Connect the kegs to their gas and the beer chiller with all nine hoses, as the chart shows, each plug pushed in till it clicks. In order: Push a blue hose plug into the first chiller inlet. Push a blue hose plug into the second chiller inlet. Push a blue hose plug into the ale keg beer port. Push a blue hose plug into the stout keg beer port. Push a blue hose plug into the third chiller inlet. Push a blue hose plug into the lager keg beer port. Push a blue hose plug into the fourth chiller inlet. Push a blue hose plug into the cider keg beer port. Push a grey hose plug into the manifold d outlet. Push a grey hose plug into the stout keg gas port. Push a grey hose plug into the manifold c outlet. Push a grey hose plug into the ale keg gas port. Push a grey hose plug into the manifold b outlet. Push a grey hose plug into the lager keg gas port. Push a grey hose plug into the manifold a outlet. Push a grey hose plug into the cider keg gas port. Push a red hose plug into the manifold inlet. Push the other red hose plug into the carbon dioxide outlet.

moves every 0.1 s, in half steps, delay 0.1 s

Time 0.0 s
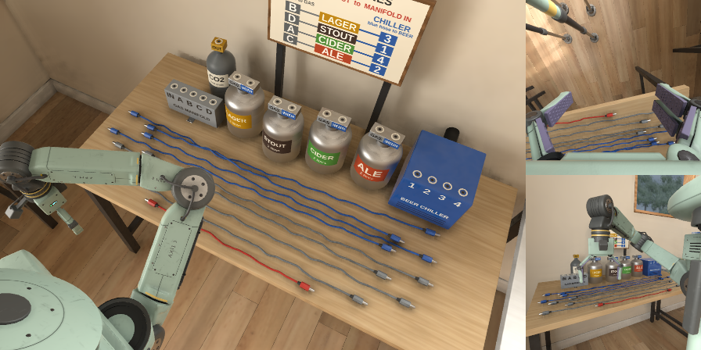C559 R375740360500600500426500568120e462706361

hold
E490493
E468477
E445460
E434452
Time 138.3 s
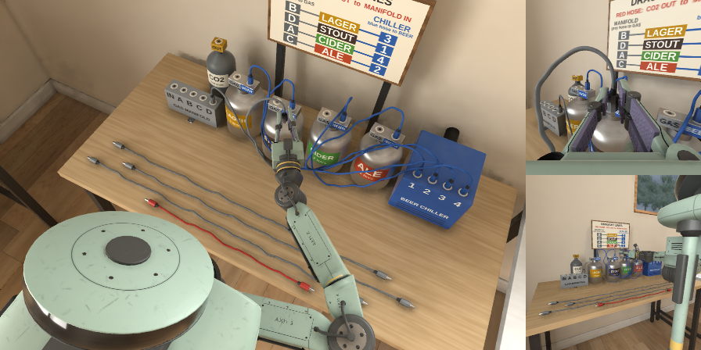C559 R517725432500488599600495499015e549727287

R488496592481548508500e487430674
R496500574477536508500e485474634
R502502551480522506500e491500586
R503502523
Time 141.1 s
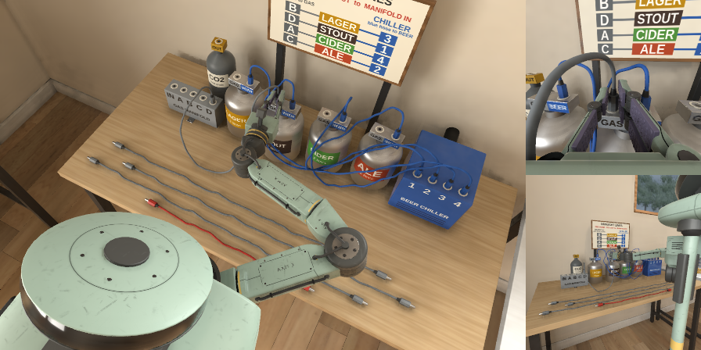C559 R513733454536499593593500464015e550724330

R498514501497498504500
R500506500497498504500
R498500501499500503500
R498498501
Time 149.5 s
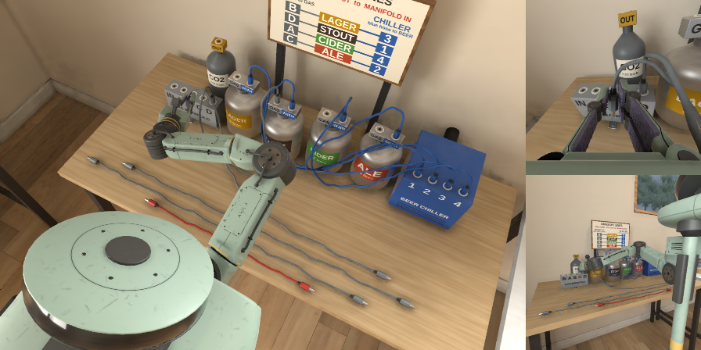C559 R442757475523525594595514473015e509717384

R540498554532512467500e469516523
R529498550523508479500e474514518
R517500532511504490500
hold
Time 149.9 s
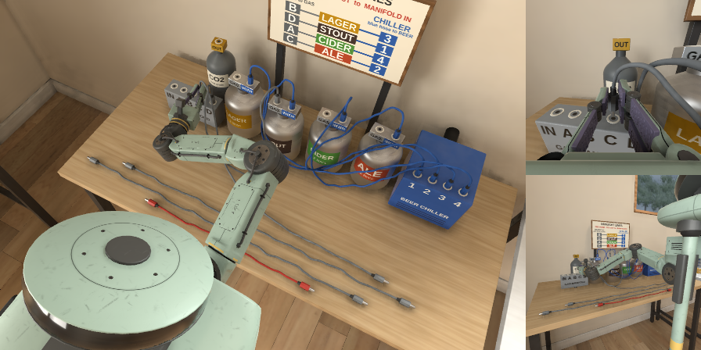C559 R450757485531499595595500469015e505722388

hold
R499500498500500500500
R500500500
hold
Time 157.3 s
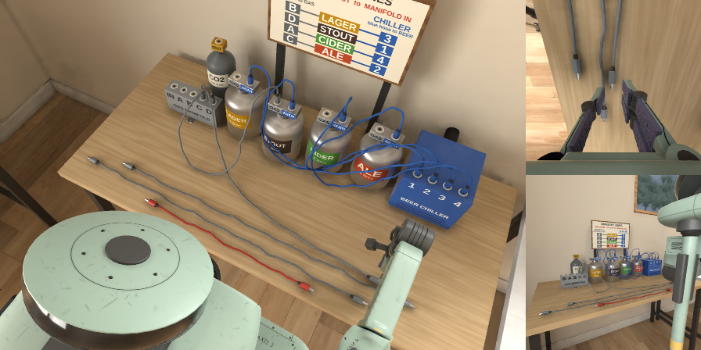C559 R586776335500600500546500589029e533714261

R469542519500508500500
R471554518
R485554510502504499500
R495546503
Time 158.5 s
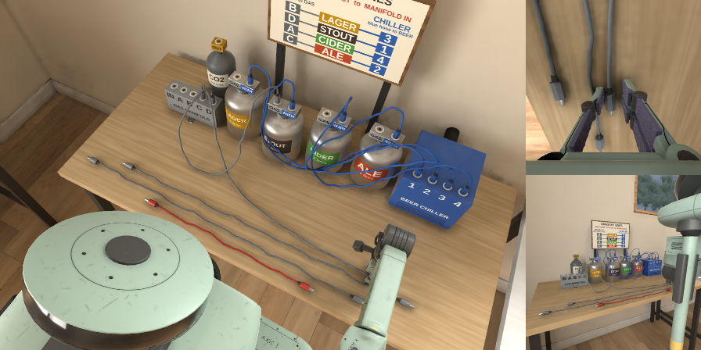C559 R582792339500600500550500587029e536720262

R501500497500500500472
hold
R500500500
hold
hold
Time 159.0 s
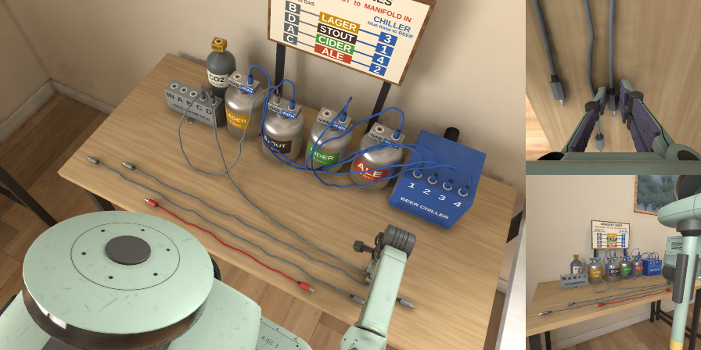C559 R582792339500600500550500587016e536720262

hold
hold
hold
hold
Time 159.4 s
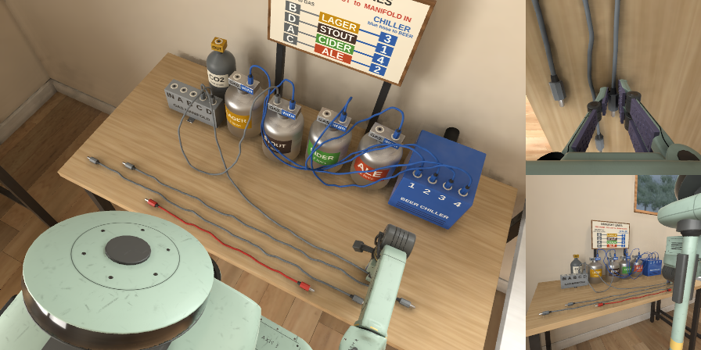C559 R582792339500600500550500587015e536720262

hold
R499472503507498517500
R496442509516496535500
R495416521526496550500
R493410533532500556500
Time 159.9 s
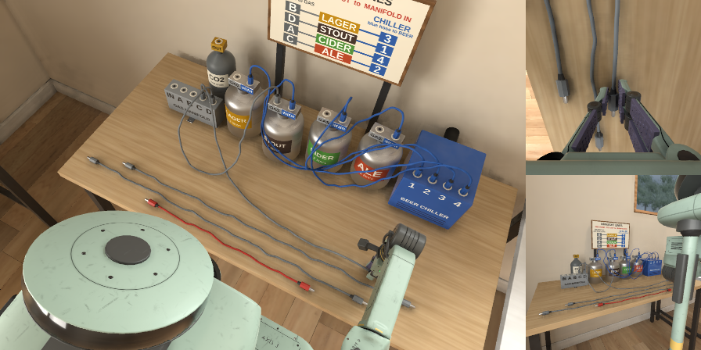C559 R582786340489599505549501587015e537721263

R491406548537504557500
R489410556540510556500
R490410566541518553500
R492412574541524548500
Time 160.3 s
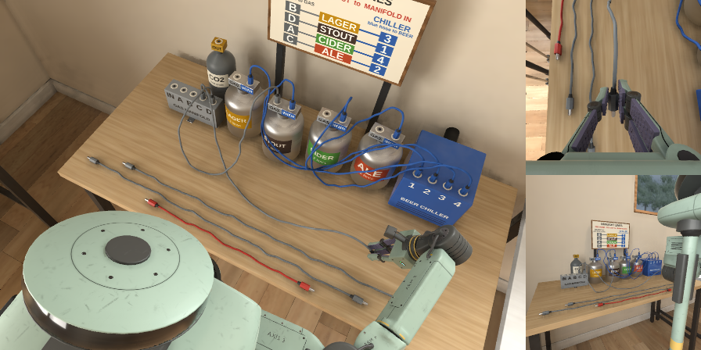C559 R580767348454584529551498586015e542727270

R494416582538530543500
R496418592537536540500e509528509
R500422599533542537500e501522497
R503428605530546532500
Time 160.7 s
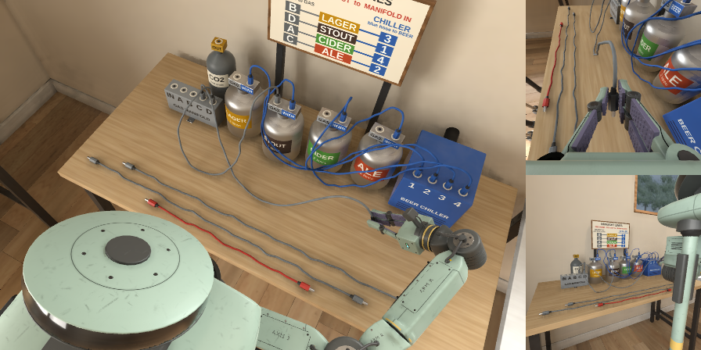C559 R579750365441555559568495573015e545734274

R507434607527550526500
R510440610527552522500
R512448613527556517500e492514481
R513454615527558513500e490504481
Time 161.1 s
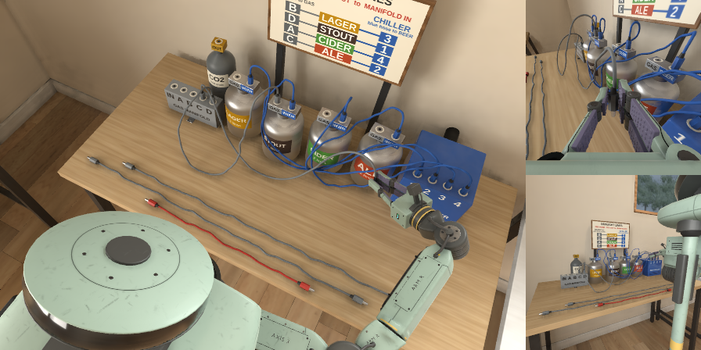C559 R580736387456532584589499546015e545738272

R517462613528562510500
R518472608528562506500
R521476600528560501500
R520482594523558497500
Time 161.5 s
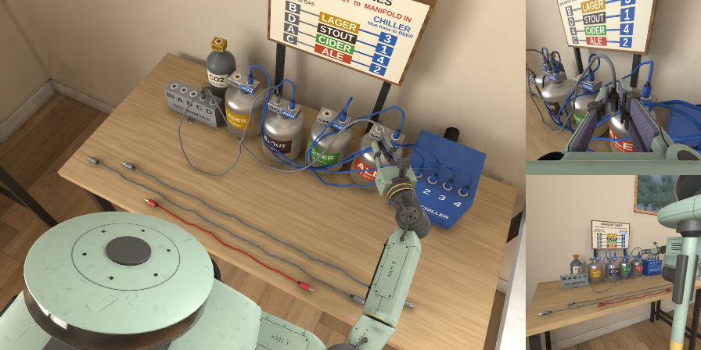C559 R584728413498510599600501502015e545735273

R519490578517548493500
R517496563511536494500
R511498535505520497500
R504498512502510499500
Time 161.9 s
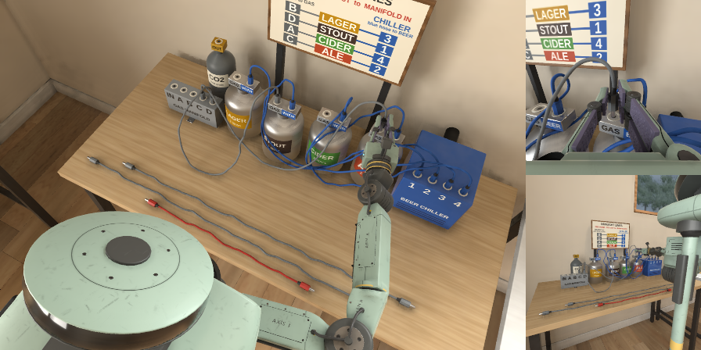C559 R587726428527499596596499473015e546721283

hold
R500500500
hold
R500502500
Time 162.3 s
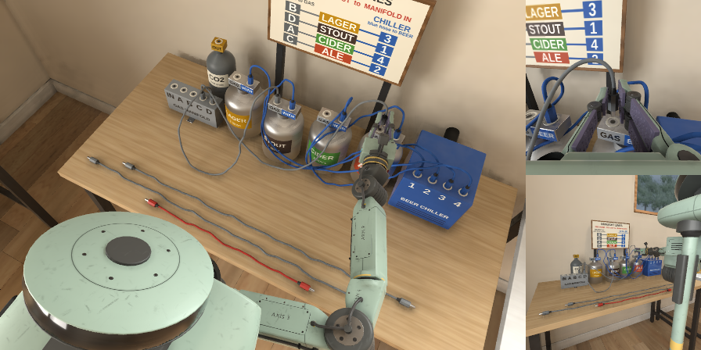C559 R588726429530499595595498470015e546719283

R499508498506500499500
R500512496512500496500
R501514497
R500512500
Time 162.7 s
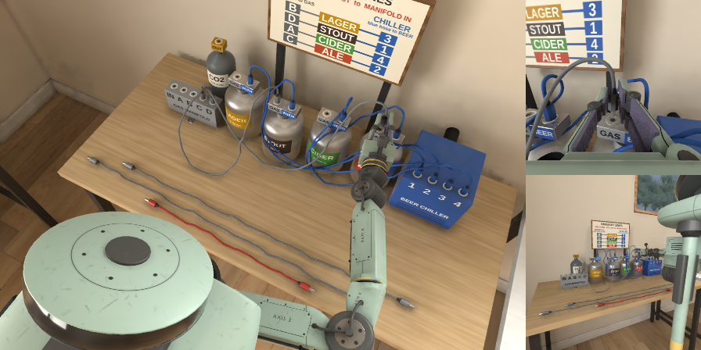C559 R588727428530495595595498470015e547725282

R498514501
R500520500
R500526500498500501500
R502534499496500502500
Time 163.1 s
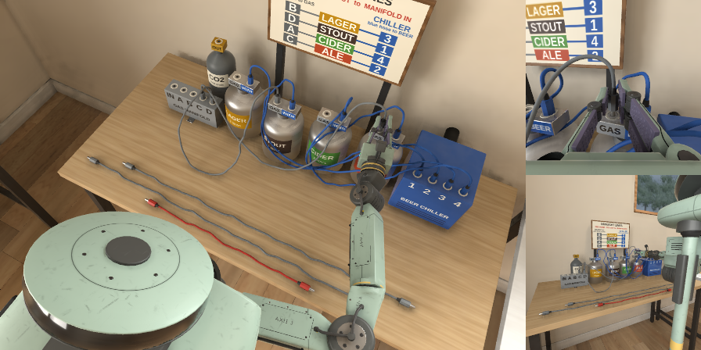C559 R587730428530493595595498470015e548730282

R502538499493500504500
R502536499
R502538499491498505500
R502532499
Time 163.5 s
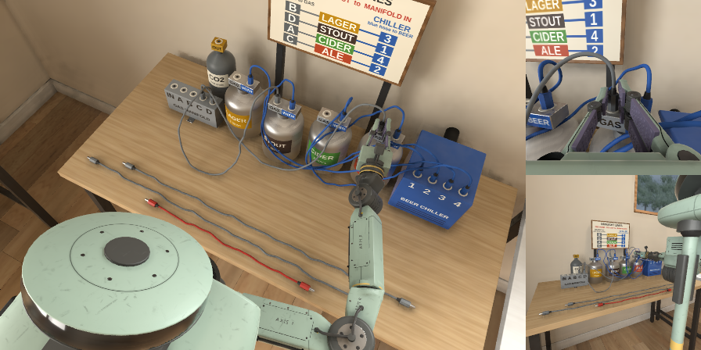C559 R587733428530494595595498470015e548732282

hold
R502532499493500504500
R502524499495500503500
R502514499496500502500
R502508499499500503500
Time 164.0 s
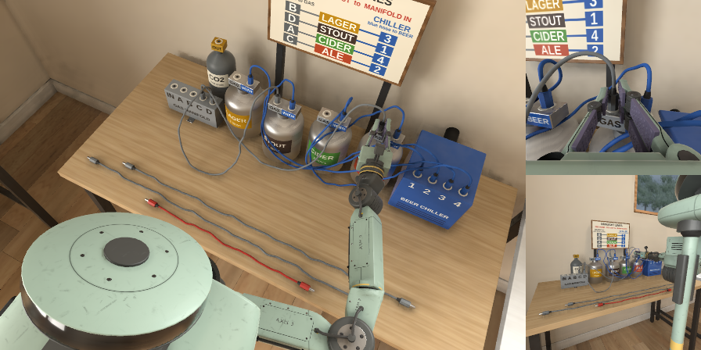C559 R587733428530494595595498470015e548732282

R502502499501500502500
R502500499
hold
hold
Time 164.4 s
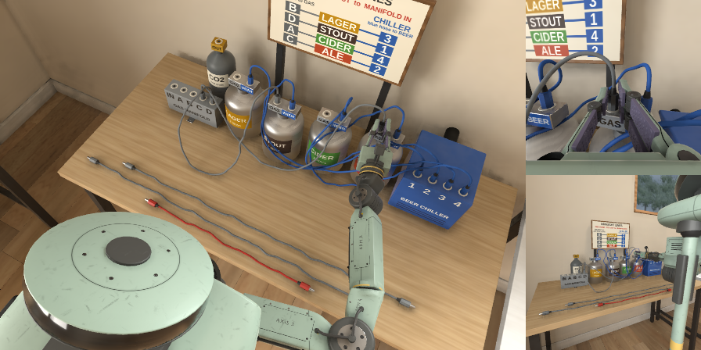C559 R587733428529493595595498470015e548732282

hold
hold
R502500499
hold
hold
R502500499500500500513
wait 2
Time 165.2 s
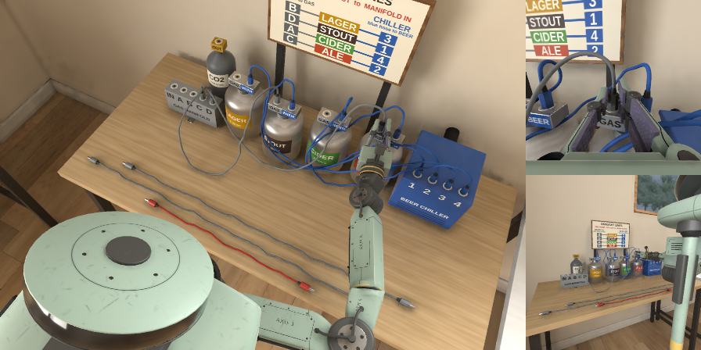C559 R588733428530494595595499470020e548732282

hold
hold
hold
R489498488504506503500
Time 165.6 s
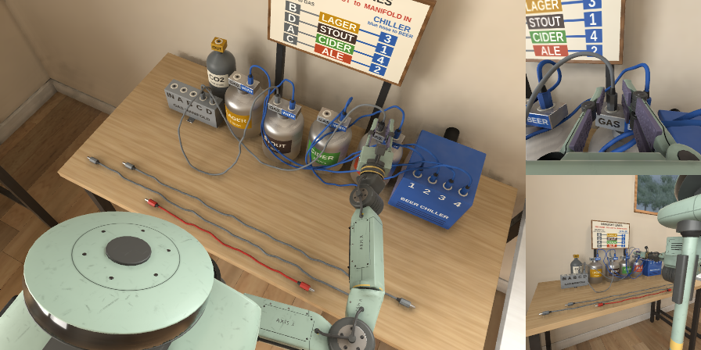C559 R588733428530493595595499470029e548733282

R474498464508518507500
R455496449516530518500e479446468
R441496452522536534500
R430498462523540544500
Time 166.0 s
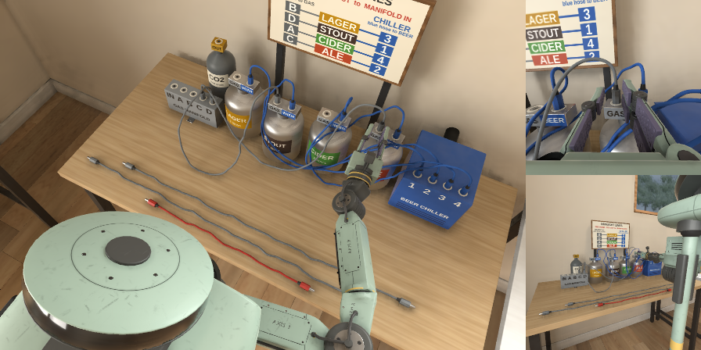C559 R580732419547489588588514455029e545723277

R422498468522540551500
R416496474519538553500
R408498480515534558500
R400498489510530558500
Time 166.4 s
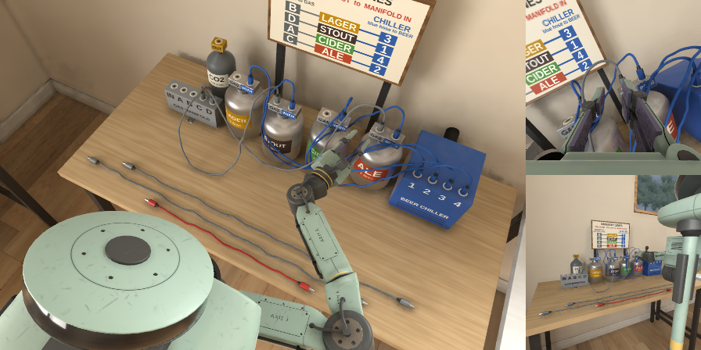C559 R565732414569498573565547440029e545717281

R392498496505524556500
R378502501500516556500
R374506505498508553500e506482589
R371510512495502550500e504486593
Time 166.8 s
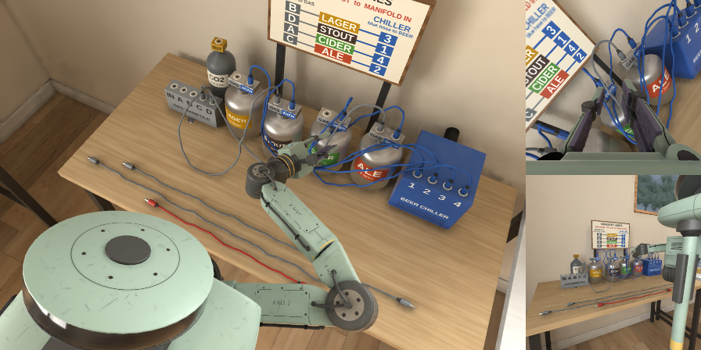C559 R539732412573528562530569434029e548712301

R371514516493498547500e503492596
R367520518494492544500e500500595
R364524520493488542500e496502595
R366524521491488539500e490502598
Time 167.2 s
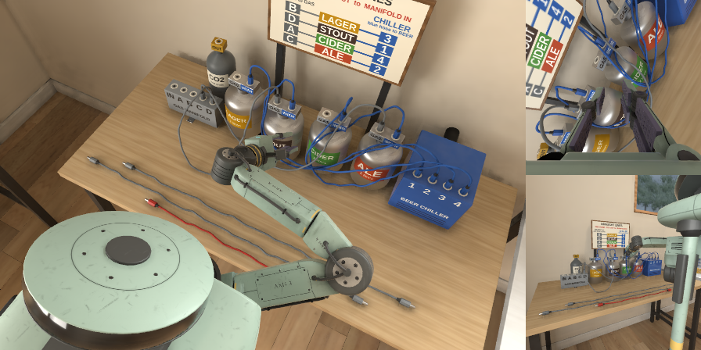C559 R513736415558552563511572431029e547711320

R364524521490486537500e483502601
R368526520491488534500e477502598
R366528521488488533500e469500600
R366528521487490532500
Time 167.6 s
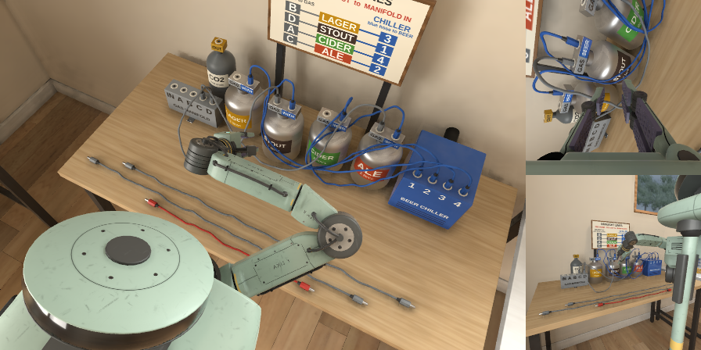C559 R486741419538568563499568427029e542711340

R364528521485490531500
R366528521484492529500
R370528519484496526500e437500596
R367528518483498524500e428500594
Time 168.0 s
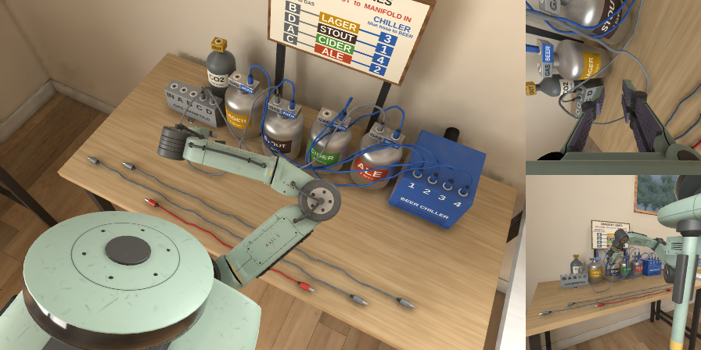C559 R462746423522579557491559420029e534711357

R367528518483498523500e420502589
R370530519482500521500e416508585
R372530520481502519500e410512579
R369532521478506518500e402518576
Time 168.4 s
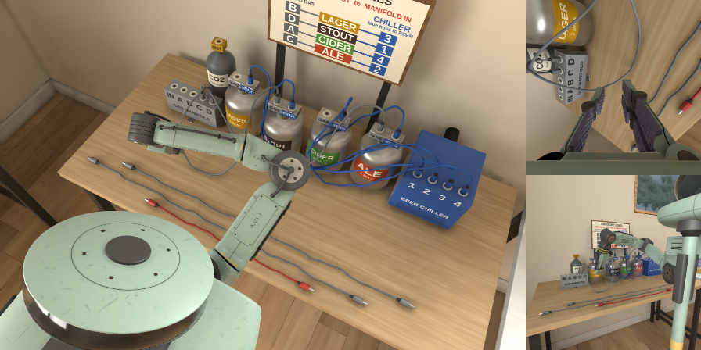C559 R434752426510589545483547413029e518711376

R371536520477508517500e397522570
R375540520476510515500e397526561
R378544521476514515500e393532554
R384552520473518512500e392542548
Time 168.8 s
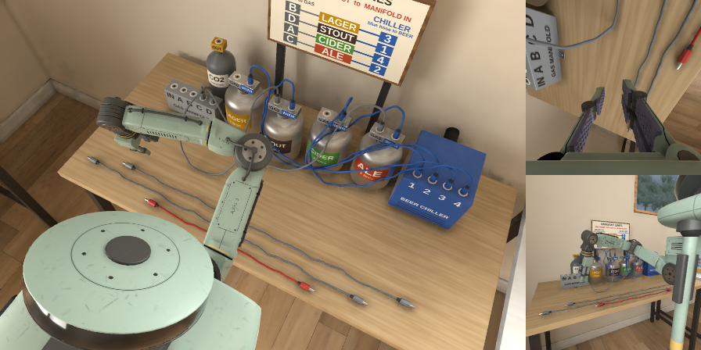C559 R408760430503596529473528408029e496715390

R401558518471520509500e400544537
R428560513470520507500e419544527
R457556509471520504500
R480542506479516502500
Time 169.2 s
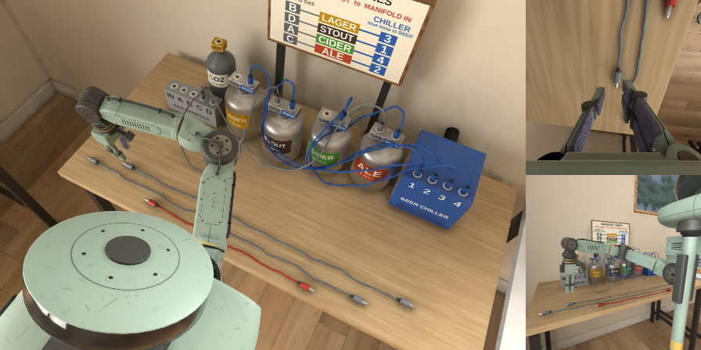C559 R389772433501600507458507409029e474723398

R494520501
R500504500
hold
hold
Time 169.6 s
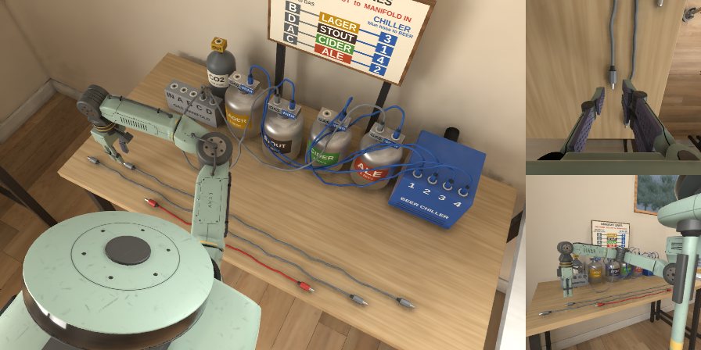C559 R387776433500600500454500411029e470728400

hold
hold
R499500503
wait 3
R519522490
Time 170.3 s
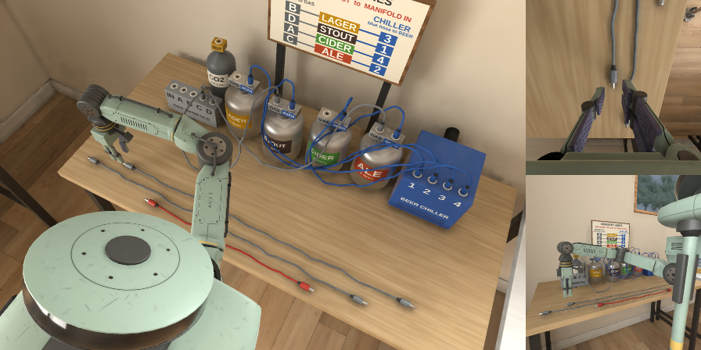C559 R387776434500600500454500411029e470728400

R535546481500502500500
R535562484e540526499
R518560491
R505550497
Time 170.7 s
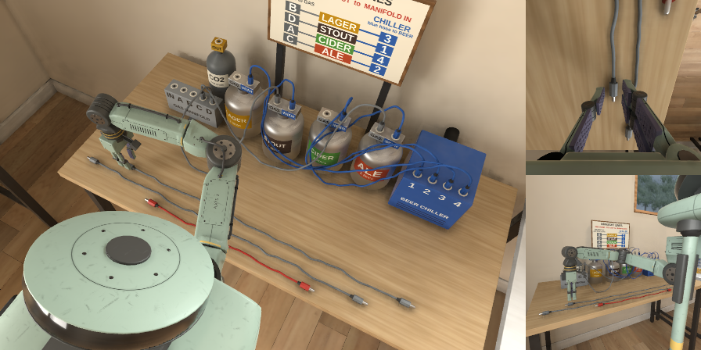C559 R393783431500600501453501412029e477732400

R502536499
R499518498498500501500
hold
hold
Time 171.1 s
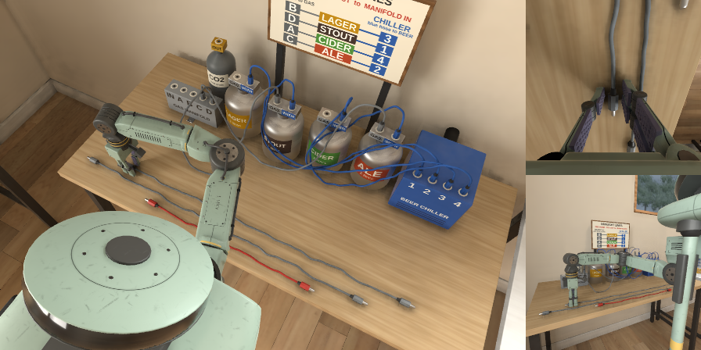C559 R393792431500600500453500412029e478736400

R500498500500500500472
hold
hold
hold
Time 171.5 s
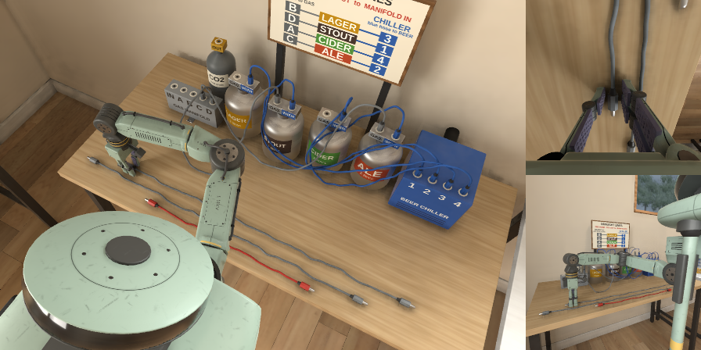C559 R393791431500600500453500412025e478736400

hold
hold
hold
hold
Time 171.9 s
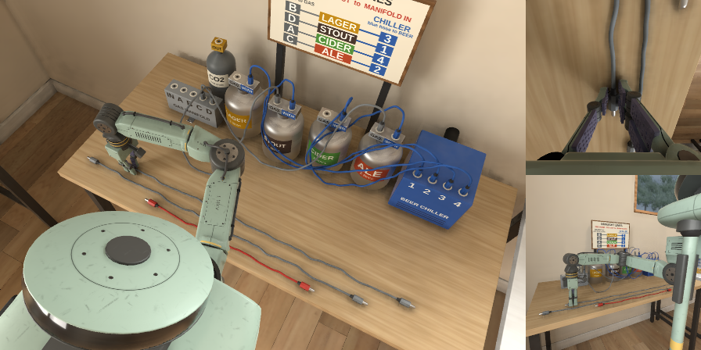C559 R393791431500600500453500412016e478736400

hold
hold
R504474503504482498500
R507446505505460497500
R513426511510444497500e503454494
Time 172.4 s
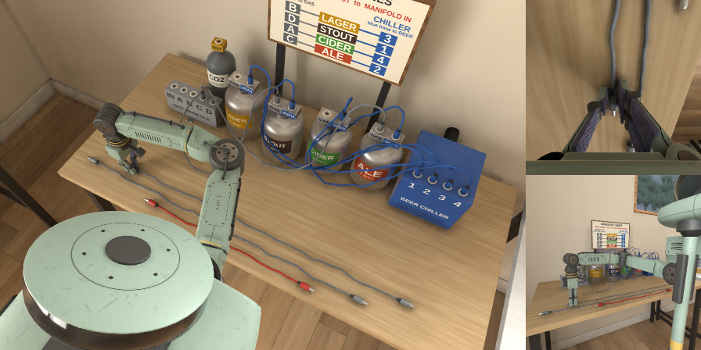C559 R394788431500600501461501408016e478733400

R518426518512434493500
R526432525518430491500
R535440532521430489500
R542448537525432487500e533462485
